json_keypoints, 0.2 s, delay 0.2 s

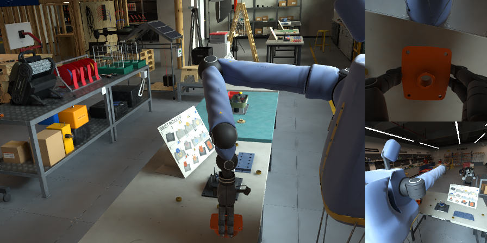R 495 81 77, 1 0 -100, -16 99 0, 86, tips 0 -57 176, 15 51 178, -15 51 178. Base. Camera 282 1134 871, 31 -89 -33, -95 -31 -5
{"arm": {"points": [494.0, 81.5, 196.6, 503.4, 29.0, 76.7, 486.5, 133.8, 76.5], "thumb": [0.0, -57.4, 176.2], "index": [15.2, 51.0, 178.2], "middle": [-15.2, 51.3, 178.0]}, "base": [0.0, 0.0, 0.000]}

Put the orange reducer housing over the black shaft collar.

{"arm": {"points": [495.6, 74.9, 214.5, 503.6, 29.9, 94.7, 489.2, 119.7, 94.4], "thumb": [0.0, -39.7, 175.2], "index": [15.2, 34.4, 176.2], "middle": [-15.2, 33.8, 176.0]}}
